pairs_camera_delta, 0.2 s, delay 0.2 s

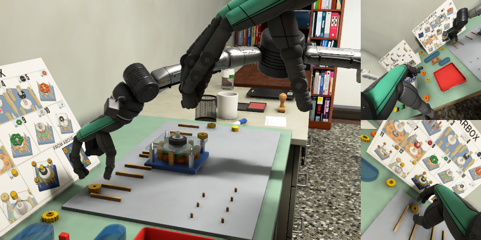R -180 111 872, 1 96 28, -97 -7 25, 38, tips 15 20 124, 23 73 126, 6 74 125, -10 40 66, -22 39 59. L 73 -24 445, -1 96 28, 98 7 -21, 96, tips 15 12 123, 21 -106 124, 4 -106 125, -13 -107 122, -28 -104 102. Base. Camera 408, 1 -96 -28

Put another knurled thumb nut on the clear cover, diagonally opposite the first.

R: position x=-3 y=+7 z=+2 rotation rx=+0.1 ry=-0.1 rz=+0.5 thumb thumb_x=+0 thumb_y=+0 thumb_z=+0 ring ring_x=+0 ring_y=+0 ring_z=+0 little little_x=+0 little_y=+0 little_z=+0 | L: position x=+0 y=+0 z=+0 | base forward=+0 left=+0 turn_left=+0.0
